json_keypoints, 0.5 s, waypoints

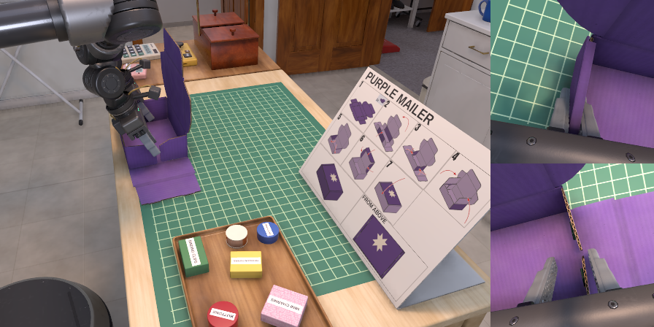R 498 -132 54, 40 -6 -92, -17 -99 -1, 44. L 559 81 23, 44 -7 -90, -16 -99 0, 9. Base. Camera 259 -1010 624, 41 70 -58, 86 -50 0
{"right": {"points": [450.3, -124.5, 163.7, 503.3, -100.7, 54.0, 492.4, -163.3, 53.6]}, "left": {"points": [506.2, 90.2, 130.1, 556.6, 66.9, 22.8, 561.2, 95.5, 22.6]}, "base": [0.0, 0.0, 0.000]}

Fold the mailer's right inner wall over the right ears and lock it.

{"right": {"points": [448.5, -119.1, 209.1, 493.5, -96.1, 96.3, 483.2, -154.8, 96.0]}, "left": {"points": [503.8, 93.0, 118.4, 559.2, 73.6, 13.3, 562.6, 93.3, 13.3]}, "base": [0.1, 0.0, 0.000]}
